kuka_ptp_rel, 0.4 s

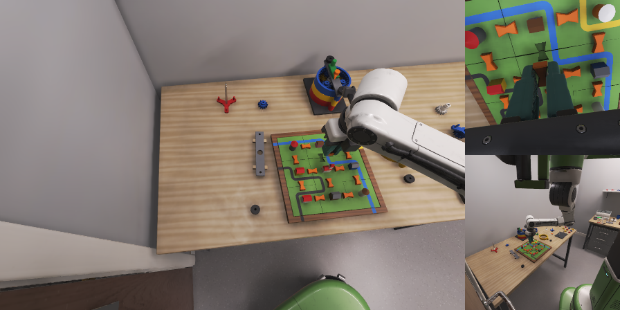R joints -71 -55 60 130 45 -93 -127, 602 -206 86, 1 0 -100, -40 -91 0, 15. Torso joints 547. Base. Head -30 65. Camera 495 165 645, 37 -21 -91, -50 -87 0

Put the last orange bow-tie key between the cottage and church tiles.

PTP_REL {A1 -0.55, A2 1.37, A3 -2.20, A4 -4.49, A5 -2.30, A6 3.45, A7 -1.33}
GRIP(9.0)
